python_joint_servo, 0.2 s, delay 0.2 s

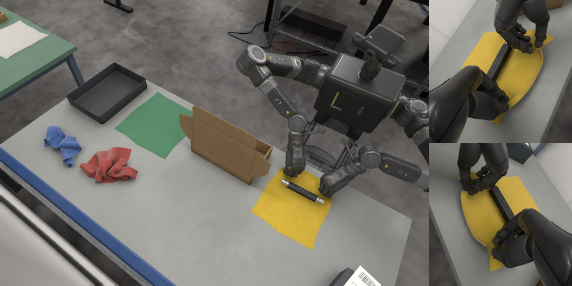R joints -50 143 56 125 64 -43 66, 456 -69 855, 2 0 -100, 82 57 2, 4, tips 15 33 124, 21 53 126, 4 52 126, -12 51 122, -28 54 110. L joints 97 43 -86 125 60 -68 51, 459 62 856, 2 -1 -100, -82 58 -2, 0, tips 14 -38 125, 21 -49 125, 4 -50 126, -13 -53 122, -28 -54 110. Torso joints 174. Base. Camera 1171 -32 1883, -51 -31 -80, -55 83 3
right.servo_j([-0.870, 2.487, 0.984, 2.185, 1.119, -0.750, 1.158])
right.gripper.move(0.004)
right.move_thumb(0.015, 0.033, 0.124)
right.move_index(0.021, 0.053, 0.126)
right.move_middle(0.004, 0.052, 0.126)
right.move_ring(-0.012, 0.051, 0.122)
right.move_little(-0.028, 0.054, 0.110)
left.servo_j([1.692, 0.752, -1.493, 2.173, 1.055, -1.179, 0.893])
left.gripper.move(0.000)
left.move_thumb(0.014, -0.038, 0.125)
left.move_index(0.021, -0.049, 0.125)
left.move_middle(0.004, -0.050, 0.126)
left.move_ring(-0.013, -0.053, 0.122)
left.move_little(-0.028, -0.054, 0.110)
torso.move(0.174)
base.move(0.000, 0.000, 0.000)

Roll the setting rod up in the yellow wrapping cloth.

right.servo_j([-0.874, 2.490, 0.984, 2.182, 1.113, -0.749, 1.160])
right.gripper.move(0.000)
right.move_thumb(0.015, 0.040, 0.125)
right.move_index(0.021, 0.047, 0.125)
right.move_middle(0.004, 0.047, 0.126)
right.move_ring(-0.012, 0.047, 0.122)
right.move_little(-0.028, 0.050, 0.109)
left.servo_j([1.686, 0.751, -1.497, 2.171, 1.047, -1.174, 0.894])
left.move_thumb(0.016, -0.055, 0.120)
left.move_index(0.020, -0.041, 0.121)
left.move_middle(0.004, -0.044, 0.123)
left.move_ring(-0.013, -0.047, 0.122)
left.move_little(-0.027, -0.050, 0.110)
